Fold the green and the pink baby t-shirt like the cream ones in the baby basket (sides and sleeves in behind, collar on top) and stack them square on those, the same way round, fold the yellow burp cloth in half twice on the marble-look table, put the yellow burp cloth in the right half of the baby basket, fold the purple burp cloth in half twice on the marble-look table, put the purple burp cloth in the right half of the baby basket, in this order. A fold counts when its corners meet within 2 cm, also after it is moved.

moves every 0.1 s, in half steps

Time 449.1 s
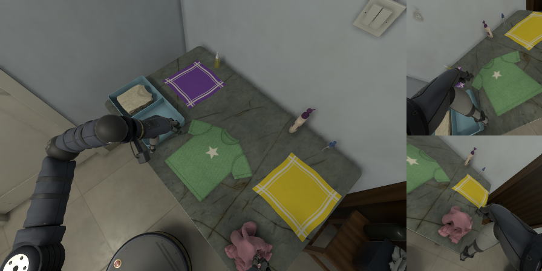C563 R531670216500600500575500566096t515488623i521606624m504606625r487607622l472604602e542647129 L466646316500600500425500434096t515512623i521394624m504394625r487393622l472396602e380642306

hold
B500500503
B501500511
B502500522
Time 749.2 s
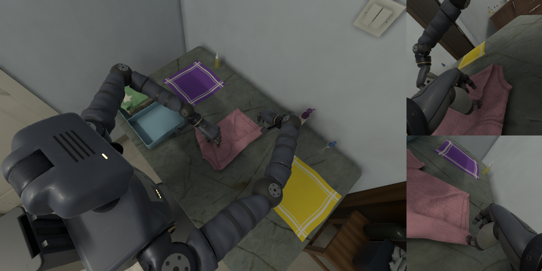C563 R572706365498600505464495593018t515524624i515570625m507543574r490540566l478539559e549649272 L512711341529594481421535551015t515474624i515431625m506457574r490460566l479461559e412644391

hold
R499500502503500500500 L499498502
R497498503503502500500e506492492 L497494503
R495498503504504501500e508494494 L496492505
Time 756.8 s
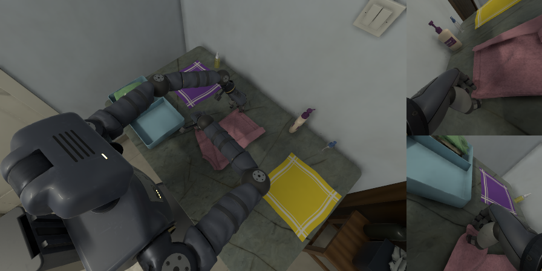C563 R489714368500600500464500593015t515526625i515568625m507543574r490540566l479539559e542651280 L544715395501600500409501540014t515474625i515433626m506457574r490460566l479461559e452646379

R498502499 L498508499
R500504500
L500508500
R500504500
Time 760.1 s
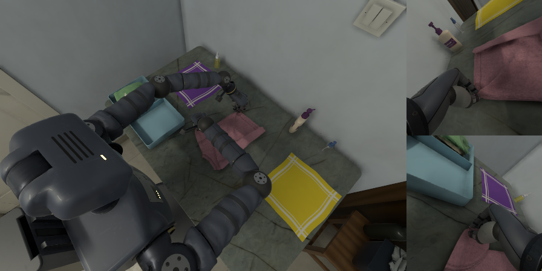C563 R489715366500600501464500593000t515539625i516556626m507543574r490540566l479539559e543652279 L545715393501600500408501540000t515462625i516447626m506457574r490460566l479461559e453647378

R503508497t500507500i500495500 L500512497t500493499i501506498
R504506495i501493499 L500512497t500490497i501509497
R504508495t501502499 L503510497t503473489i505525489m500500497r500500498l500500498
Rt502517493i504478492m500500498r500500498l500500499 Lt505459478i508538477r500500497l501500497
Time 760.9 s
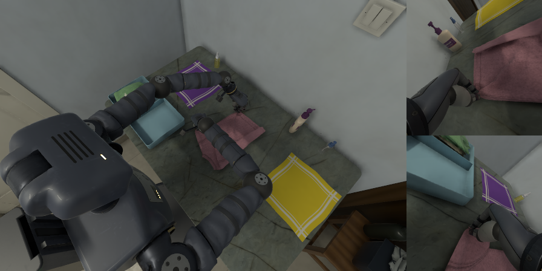C563 R489715366500600501464499593000t514543624i516554626m507543570r490540563l479539556e544652278 L545715393501600500408501540000t515460625i516447626m506457569r490460561l479460555e454647377

Rm500500497r500500497l501501498 Lm500500497r500500497l500500498
Rm500500497r500500497l500500498 Lm500500497l500500498
Rt510538477m500500497r500500497l500500498 Lm500500497r500499497l500499498
Rt511537477m500500497l500500498 Lm500500497l500499498
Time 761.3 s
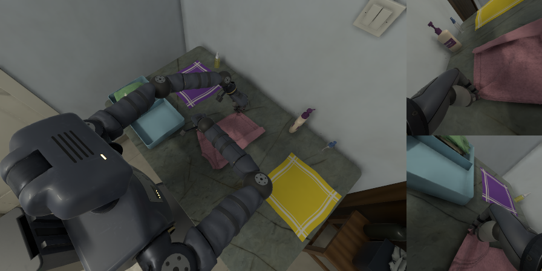C563 R489715366500600501464499593000t508548622i517552626m507544567r491540559l479540553e544652278 L545715393501600500408501540000t515460625i516447626m506456565r490459558l479460553e454647377

Rm500500497r500501498l500501498
Rt514533479i508463473m500500497 Lm500499498r500499499l500499499
Rt512526485i504486488m500500498r499501498l500501499 Ll500499499
Ri502492494r499501499 Lm500499499r499499499
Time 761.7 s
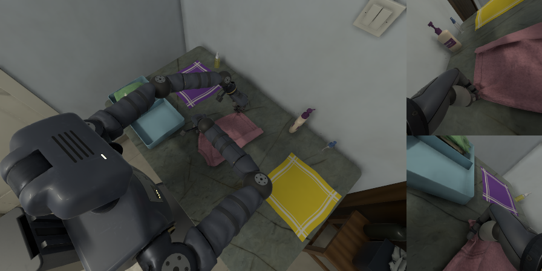C563 R489716365500600500464500593000t509559617i522524611m506548565r490541557l479541552e544652278 L545715393501600500408501540000t515460625i516447626m506455563r490458557l478458551e454647378

Rl500501499 Lr499499499
Rt510523486i502490491m500498499r500502499
Ri503487489m500498500 Lr500499500
hold
Ri503489491
Rm500498500
Rt509521487i503487489
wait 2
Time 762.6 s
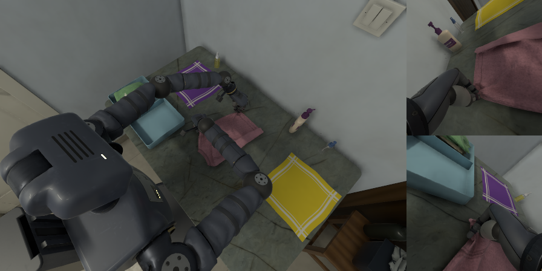C563 R489716365500600500464500593000t510561617i521527614m506550566r490543556l478542551e544652278 L545715393501600500408501540000t515460625i516447626m506455563r490457556l478458551e454647378

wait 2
R503498500
R503494500 L500508500
R503492500
R503490497502500501500 L501506498
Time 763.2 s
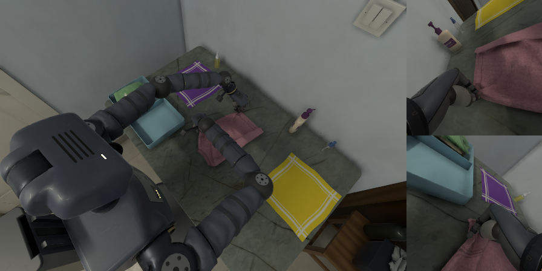C563 R490714365500600501464499593000t510561617i521527614m506550566r490543556l478542551e544651278 L546715393501600500408501540000t515460625i516447626m506455563r490457556l478458551e454647377

R503486497 L500504497
R503482497 L500502497
R504482495502500501500 L500500500
R504484495 L500498500500500503500
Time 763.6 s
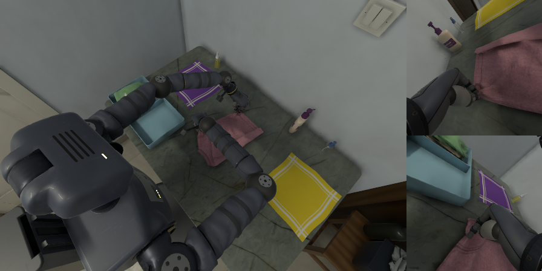C563 R490710364499600502464498593000t510561617i521526613m506550566r490543556l478542551e546650277 L546714393500600500408500540000t515460625i516447626m506455563r490457556l478458551e454647377

R503484497
R503486497502500501500t505482508i495524512m501495502r500499503l500499503 L500496500
R501490498t504481507i496525512m501494504r500498506l501498505 L500496500
R501492498i497523511m500494505r500498507l501498506
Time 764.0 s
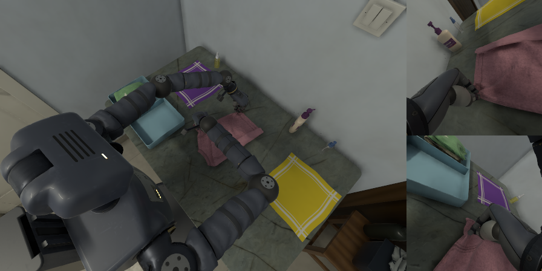C563 R491708364498600503464497593000t508551621i519539621m506545569r490541560l479540555e547649275 L546714393499600500408499540000t515460625i516447626m506455563r490457556l478458551e454646377

Rm500497504r500499505l501499505
Rt505492502m500499503r500500503
Ri500511504m500500502r500500502l500500502
Rt505495502i501509503
Rt505497502i501507503
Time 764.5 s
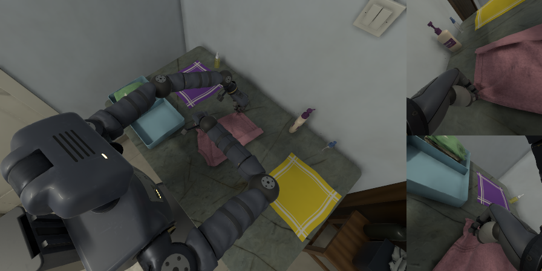C563 R491707364498600503464497593000t508548621i519543623m506544573r490540565l479539559e547649275 L546714393499600500409499540000t515460625i516447626m506455563r490457556l478458551e454646377

Rt504497501m500500499r500500499l500500499
Rt504496501
hold
Rt503498501i501505502m500500499
Rt503498501i502505502m500500498r500500499l500500499
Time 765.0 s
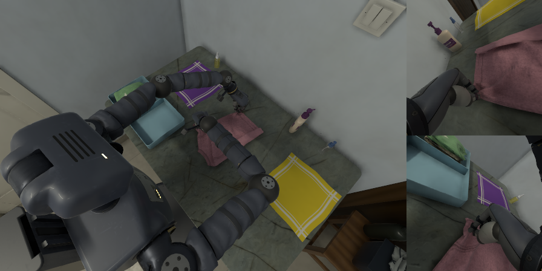C563 R491707364498600503464497593000t509548620i520543623m506544572r490540564l479539558e547649275 L546714393499600500409499540000t515460625i516447626m506455563r490457556l478458551e454646377

R499500502t503493502i502508503m500500499
R496500505t502484503i500517505m500500502r500500501l500500501
R495500506501500498500t502478502i500523504m500500503r500500502
R494498508t502482501i498519501m500500503
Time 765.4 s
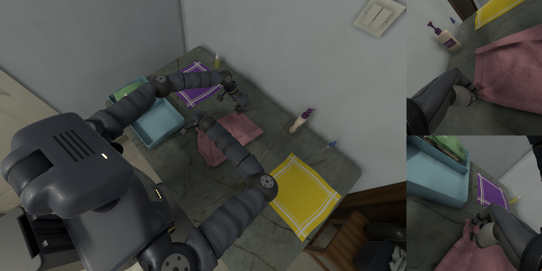C563 R490707365499600503464497593007t511531623i521562628m506544573r490540565l478539559e546649276 L546714393499600500409499540000t515460625i516447626m506455563r490457556l478458551e454646377

R492498509502500501500i498511499l501500501
R493498512t502496501i498504499r500500501
R491500514t501499501i498501499
R491498514503500500500t501501501
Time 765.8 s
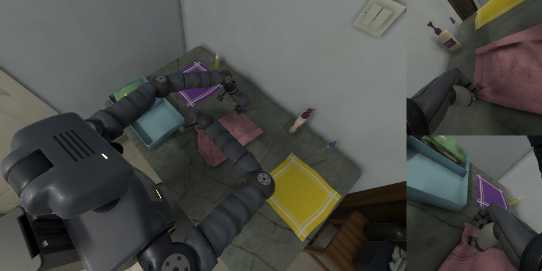C563 R488707368498600504464496593017t513524624i518569626m506544574r490540566l479539559e545649278 L546714393499600500409499540000t515460625i516447626m506455563r490457556l478458551e454646377

R491498511t501501500i498499499
R492500509t501501500
R495500506i498499500
R496498505i499500500
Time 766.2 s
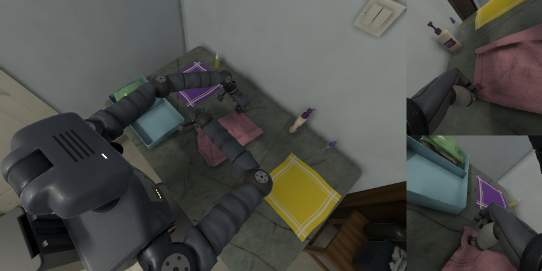C563 R487707370498600505464495593016t514525624i516568626m506544574r490540566l479539559e543649280 L546714393499600500409499540000t515460625i516447626m506455563r490457556l478458551e454646377

Rt501500501i498500500
Ri499500500
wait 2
R500504503500498500500
R502508504
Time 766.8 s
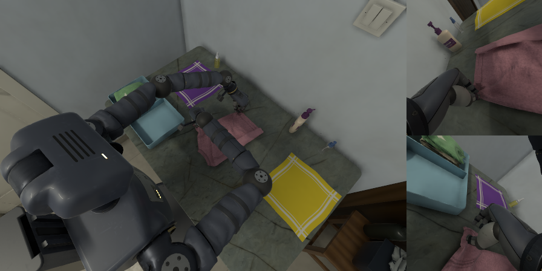C563 R487707370498600505463495593016t515525625i515568626m506544574r490540566l479539559e543649280 L546714393499600500409499540000t515460625i516447626m506455563r490457556l478458551e454646377

R500510506498498499500
R499514507497496497500
R501518508497494497500
R501518511497494500500
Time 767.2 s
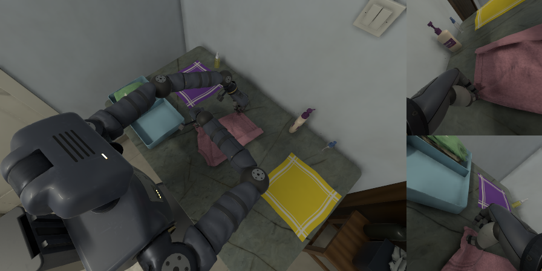C563 R487710372499600503461497592016t515525625i515568626m506544574r490540566l479539559e541650282 L546714393499600500409499540000t515460625i516447626m506455563r490457556l478458551e454646377

R499518510497496500500
R499516507497496497500
R500512506e490518502
R500508506498498499500e490520502
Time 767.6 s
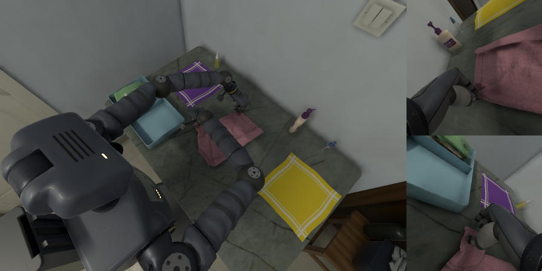C563 R487714373500600501458499591016t515525625i515568626m506544574r490540566l479539559e538653284 L546714393499600500409499540000t515460625i516447626m506455563r490457556l478458551e454646377

Re496512499
hold
hold
hold
R501502498
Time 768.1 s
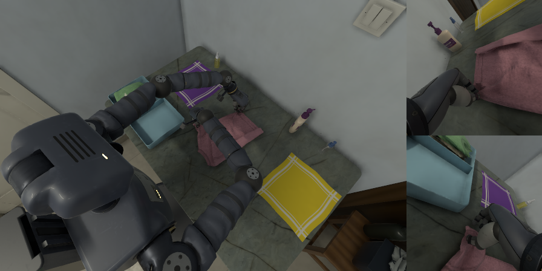C563 R487714374500600500457500590016t515525625i515568626m506544574r490540566l479539559e537655284 L546714393499600500409499540000t515460625i516447626m506455563r490457556l478458551e454646377

R500504500
R500504500
hold
R500504500t501501500
hold
hold
L500500500
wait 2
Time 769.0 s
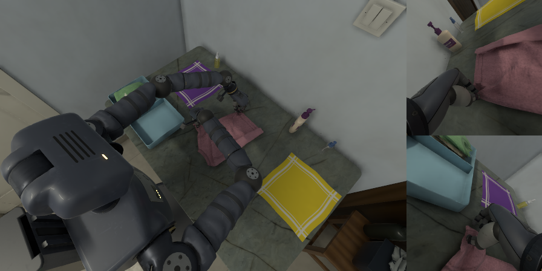C563 R487715374501600500457500590016t515525625i515568626m506544574r490540566l479539559e537655284 L546714393499600500409499540000t515459625i516447626m506455563r490457556l478458551e454646377

R500504497t500505500i500494500
Rt500506500i500493500
R501504496t500506500i500493500
Rt501505500i501493500
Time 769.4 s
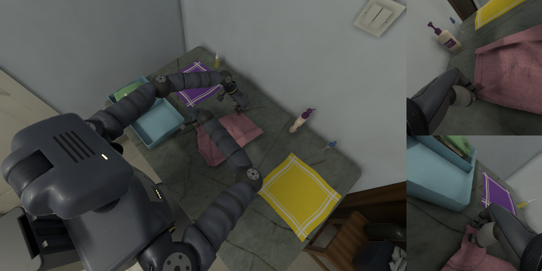C563 R487715373501600500457500590007t514530625i515561626m506544574r490540566l479539559e537655283 L546714393499600500409499540000t515459625i516447626m506455563r490457556l478458551e454646377

R503504497t501505500i501493500
R502504494t500505500i501493500
Rt500506499i501493499
R501504496t500506500i501493499
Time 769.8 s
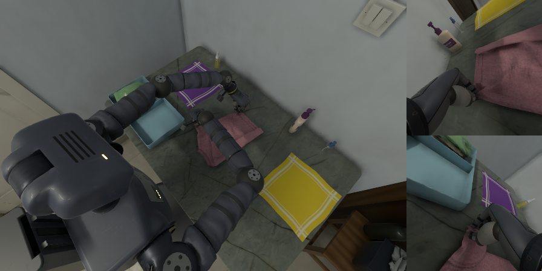C563 R488715372501600500457500590000t515536624i516553626m506544574r490540566l479539559e538655283 L546714393499600500409499540000t515459625i516447626m506455563r490457556l478458551e454646377

R501504496i501494499 Li510544471
R503504497t501505500i501495499
R504504495t501507499i501494498
R502504494t501506498
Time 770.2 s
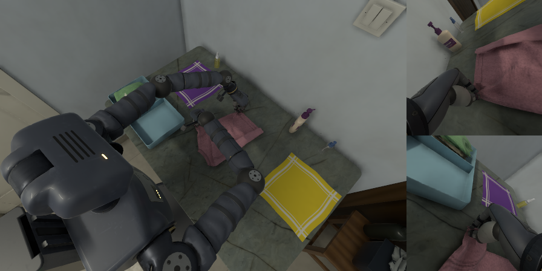C563 R488715372500600500457500590000t515539625i517554626m506544574r490540566l479539559e539655282 L546714393499600500409499540000t515459625i516446626m506455563r490457556l478458551e454646377

R502506494t501512496i502487496m500500498r500500498l500500499
Rt502518493i503480492m500500497r500500497l500500497
R503504497t502519492i503478491m500500497
Ri503479491m500500497r500500497l501500497
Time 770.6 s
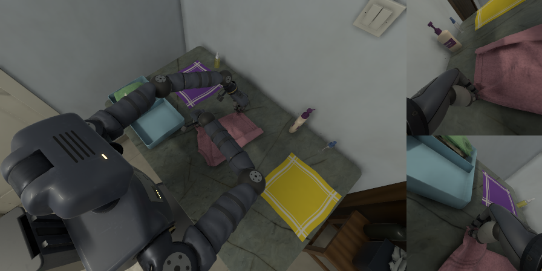C563 R488715371500600500457500590000t515539625i518553626m506544571r490540563l479539557e539655281 L546714393499600500409499540000t515459625i516446626m506455563r490457556l478458551e454646377

Rt502519493m500500497r500500497
Rm500500497l501501498
Rm500500497r500500497l500500498
Rm500500497l500500498
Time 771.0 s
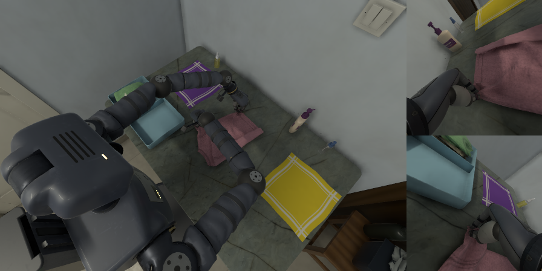C563 R488715371500600500457500590000t514539625i516553626m506544568r491540560l479540554e539655281 L546714393499600500409499540000t515459625i516446626m506455563r490457556l478458551e454646377

Rm500500497r500500497l500500498 L500500500
R500500500m500500497l500501498
Rm500500497r499501498
R500500500502500501500m500501498
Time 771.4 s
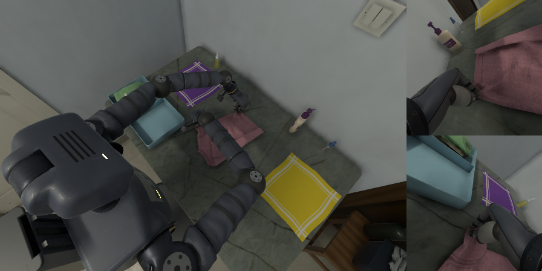C563 R488715371500600500457500590000t514539625i516553626m506544564r490541557l479541552e539655281 L546714393499600500409499540000t515459625i516446626m506455563r490457556l478458551e454646377

R501494498r499501499l500501499
R503490497502500501500m500501499r500502499
R501486498502500501500
R501484498503500503500
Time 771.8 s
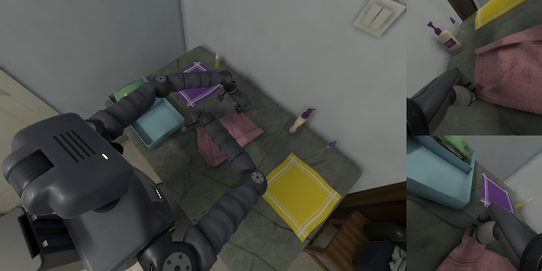C563 R488712371499600502457498590000t514539625i516553626m506545563r490542556l478542551e541655280 L546714393499600500409499540000t515459625i516447626m506455563r490457556l478458551e454646377

R503486497
R503488497502500501500
R501490498
R500494500
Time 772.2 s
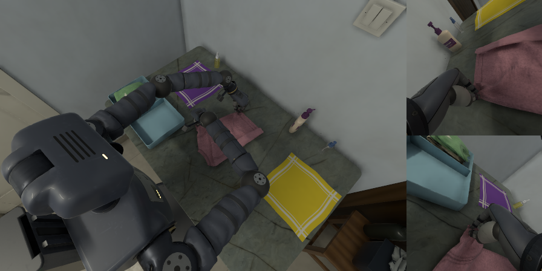C563 R489710370498600503457497590000t514539625i516553626m506545563r490542556l478542551e542654279 L546714393499600500409499540000t515459625i516447626m506455563r490457556l478458551e454646377

hold
hold
hold
R501494498502500501500 L501498498
R504486495 L501494498
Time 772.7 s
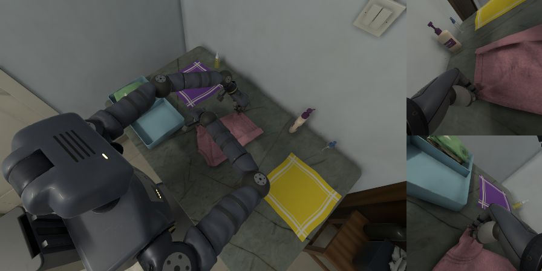C563 R489709370498600503457496590000t514539625i516553626m506545563r490542556l478542551e542654279 L546714393499600500409499540000t515459625i516447626m506455563r490457556l478458551e454646377

R506478492503500500500 L501490498
R506472490504500501500 L503488497502500501500
R509468486 L502488494
R511464483503500503500 L504486493500500503500
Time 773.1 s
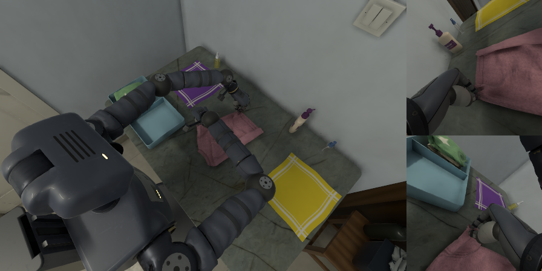C563 R491703368497600506457493590000t514539625i516553626m506545563r490542556l478542551e545652276 L546711392498600501409498540000t515459625i516447626m506455563r490457556l478458551e454645378

R514466480505500504500 L504486495
R517468477 L505486494502500501500
R519470474504500501500 L506488492
R520472473504500501500e526482469 L506488492502500501500
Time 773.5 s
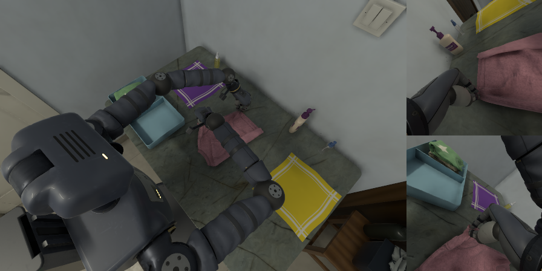C563 R495696363496599509458489590000t514539625i516553626m506545563r490542556l478541551e551649270 L547708391497600501409497540000t515459625i516447626m506455563r490457556l478458551e455643378

R522476471503500503500 L508488491
R522480471503500503500 L509488489500500503500
R523482470504500501500 L506490490
R524486468504500501500 L506492490
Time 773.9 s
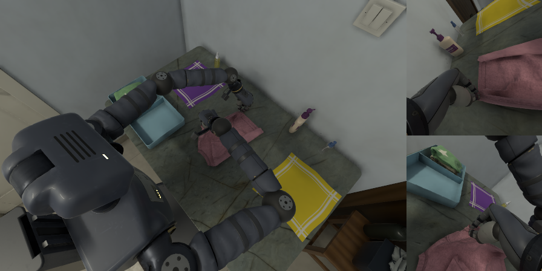C563 R500691356494599513458486590000t514539625i516553626m506545563r490542556l478541551e556647263 L549706388496600502409495540000t515459625i516447626m506455563r490457556l478458551e457641377

R524490468505500504500 L508492491502500501500
R526496467503500503500 L509494489
R527498465503500503500 L509496489
R524500465503500503500 L509496489502498501500
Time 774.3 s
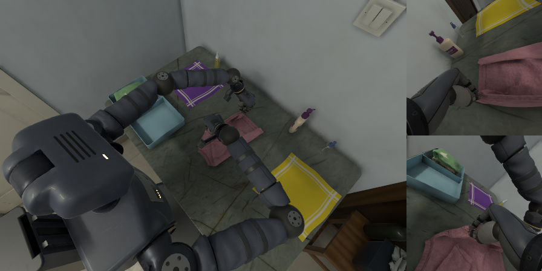C563 R505690349492598516459482589000t514539625i516553626m506545563r490542556l478541551e560647253 L551705386495600502409494540000t515459625i516447626m506455563r490457556l478458551e458640376

R524502465504500501500 L508496491
R526506467504500501500 L507498488500500503500
R524510468503500503500 L507500488
R524516468503500503500e509502455 L509502489
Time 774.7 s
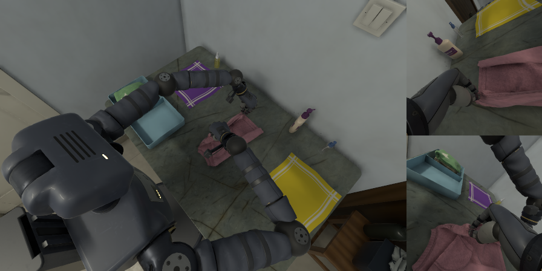C563 R511692342491598519459479589000t514539625i516553626m506545563r490542556l478541551e563649242 L553705384493600503409493540000t515459625i516447626m506455563r490457556l478458551e460640374

R523520470504500501500 L508504491502500501500
R522522471504500501500 L506504492
R520526473505498504500 L506504492
R518530476505500504500 L506508492502500501500
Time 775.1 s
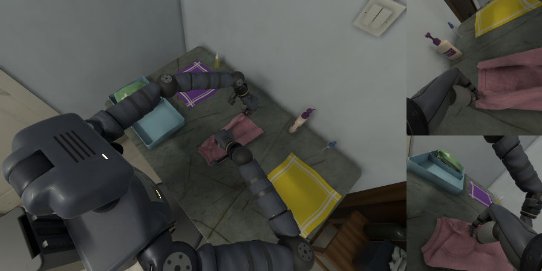C563 R515697335489597522459475588000t514539625i516553626m506545563r490542556l478541551e564651232 L554706382493600504409492540000t515459625i516447626m506455563r490457556l478458551e462640373

R515532479504500501500 L505510494500498503500
R514534480504500501500 L504510495500498503500
R513532485504500501500 L502510494
R507530488503500503500 L502508494502500501500
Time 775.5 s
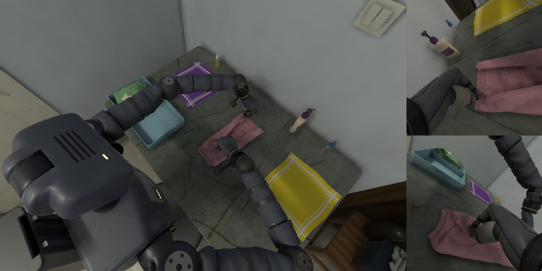C563 R518704332488596526459472587000t514539625i516553626m506545563r490542556l478541551e563654226 L555708381491600504408490539000t515459625i516447626m506455563r490457556l478458551e464641371

R505524491502500501500 L501506498
R504516495 L500506500
R501508498
R500502500502500501500
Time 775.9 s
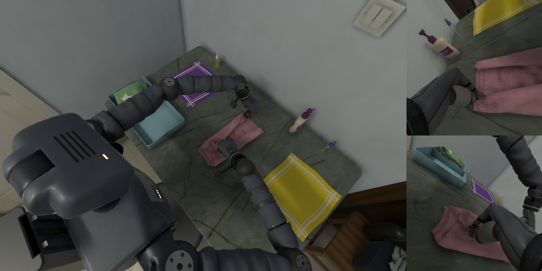C563 R519707331488596526459471587000t514539625i516553626m506545563r490542556l478541551e563656224 L555709381491599504408490539000t515459625i516447626m506455563r490457556l478458551e464642370

hold
hold
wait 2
R497500500 L501500498
L503500497
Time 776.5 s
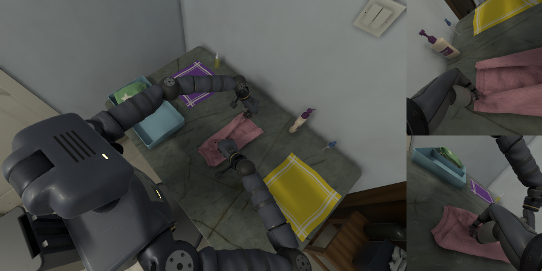C563 R519707331487595527459470586000t514539625i516553626m506545563r490542556l478542551e563656224 L555709380491599504408490539000t515459625i516447626m506455563r490457556l478458551e465642370

R496502499503498500500 L504500493500500503500
R496502499 L505502491
R495502496502498501500 L505502491502500504500
R494500498502498501500 L505502491
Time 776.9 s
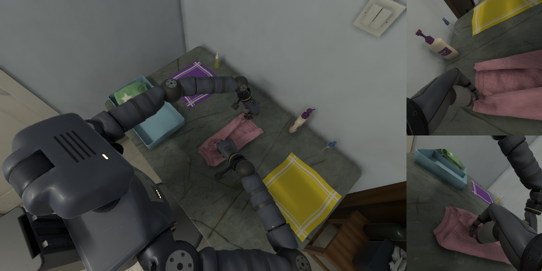C563 R518708330486595528458469585000t514539625i516553626m506545563r490542556l478541551e562657223 L556709379488599505409487539000t515459625i516447626m506455563r490457556l478458551e466642368

R494502498503498503500 L506502490502500501500
R493502499504498501500 L506502490502500504500
R494502498 L505502491
R494500498502498501500 L506500492
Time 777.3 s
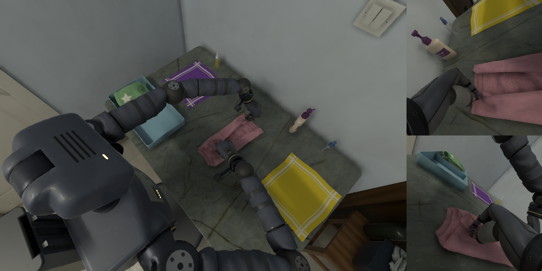C563 R516708330485594530457467584000t514539625i516553626m506545563r490542556l478541551e562657223 L558710377486599506409485539000t515460625i516447626m506455563r490457556l478458551e469642366

L504502495502500501500
R498502499 L503502497
L501500498
hold
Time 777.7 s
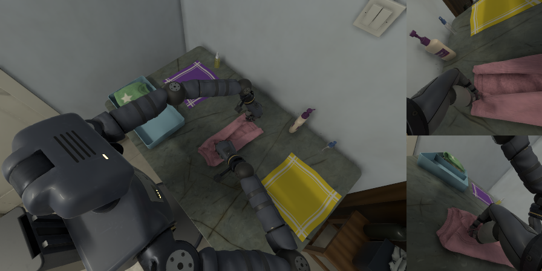C563 R516708330485594530457466584000t514539625i516553626m506545563r490542556l478541551e562658223 L558710376486599506409484539000t515460625i516447626m506455563r490457556l478458551e470642365

hold
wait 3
R503500500 L501500496
R507500501503500500500 L502500494
R508500499 L502502494e505494497
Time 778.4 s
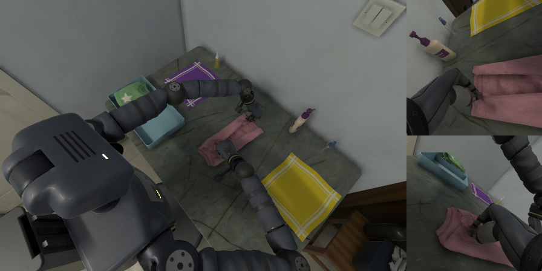C563 R517708330485594531457466583000t514539625i516553626m506545563r490542556l478541551e562657222 L558710375486599506409484539000t515460625i516447626m506455563r490457556l478458551e470642365

R507500498 L502502494
R504498501
L500500497
hold
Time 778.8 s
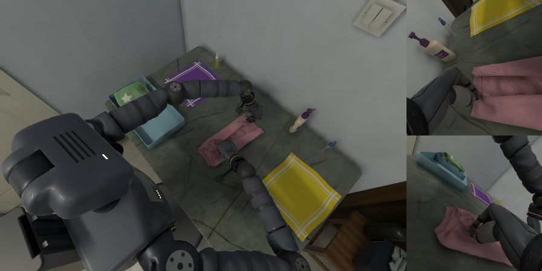C563 R518708330485594531457465583000t514539625i516553626m506545563r490542556l478541551e562657222 L559710374486599506409484539000t515459625i516447626m506455563r490457556l478458551e470641364

L500500500
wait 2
Rt503517494i503481493m500500501 Lt506460477i509540475
Rt502506497i501494497m500499505r500500503l501499502 Lt503478489i504522489m500501504r500502502l501501503
Rt501492499i498509499m500498508r500499504l501498506 Lt501504498i500495499m500501506r500502507l501502507
